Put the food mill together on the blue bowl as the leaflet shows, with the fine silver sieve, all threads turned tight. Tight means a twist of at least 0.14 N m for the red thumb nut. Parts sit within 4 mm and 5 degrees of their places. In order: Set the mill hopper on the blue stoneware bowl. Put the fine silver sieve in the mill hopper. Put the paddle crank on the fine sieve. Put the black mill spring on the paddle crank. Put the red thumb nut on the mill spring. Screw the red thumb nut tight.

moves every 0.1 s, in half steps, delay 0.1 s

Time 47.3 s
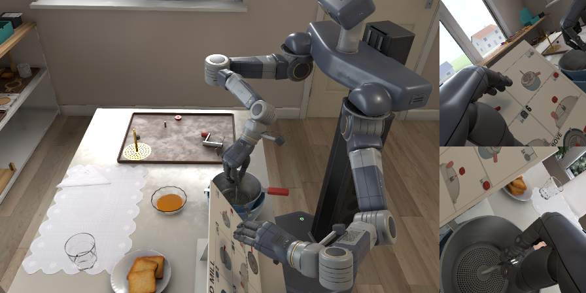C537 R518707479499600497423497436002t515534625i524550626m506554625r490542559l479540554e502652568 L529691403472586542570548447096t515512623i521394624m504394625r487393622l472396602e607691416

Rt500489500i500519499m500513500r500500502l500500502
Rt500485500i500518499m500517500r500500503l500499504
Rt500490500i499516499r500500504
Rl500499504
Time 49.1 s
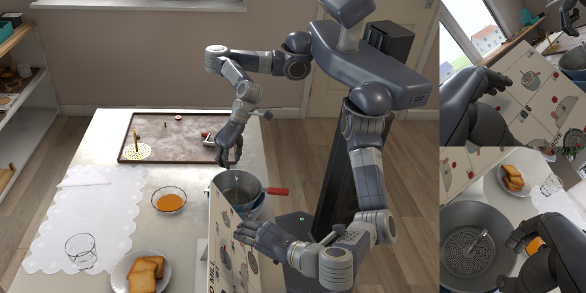C537 R514700497510599493430502429038t515520625i524573626m506574625r490541566l479539560e503653595 L529691403472586542570548447096t515512623i521394624m504394625r487393622l472396602e607690416

R478532596492484484500e562538627
R477532598494484485500
R475532599494484485500
R474532598492484484500
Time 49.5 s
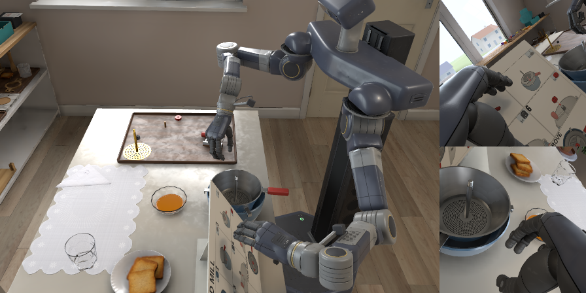C537 R509707517522597489439505421038t515520625i524573626m506574625r490541566l479539560e516661623 L529691403472586542570548447096t515512623i521394624m504394625r487393622l472396602e607691416

R474534598492484484500
R474534598495484484500
R477532598495484484500e553526530
R475532596494482485500
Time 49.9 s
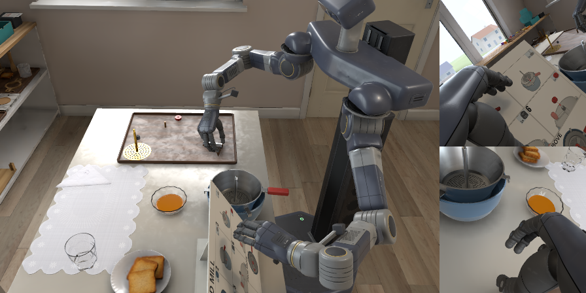C537 R503715539536592487449507414039t515520625i524573626m506574625r490541566l479539560e533671637 L529691403472586542570548447096t515512623i521394624m504394625r487393622l472396602e607691416

R476534595494482485500
R478532589494484485500
R480528583494486488500e506508499
R483522570496488489500
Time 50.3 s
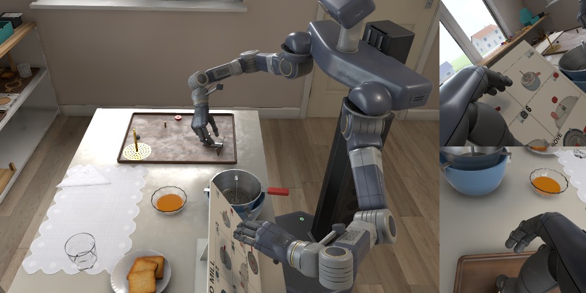C537 R498722559548587487461508408039t515520625i524573626m506574625r490541566l479539560e541677640 L529691403472586541570548447096t515512623i521394624m504394625r487393622l472396602e607691416

R487518558497490490500
R490514540498492493500
R495510526
R499504512500498500500
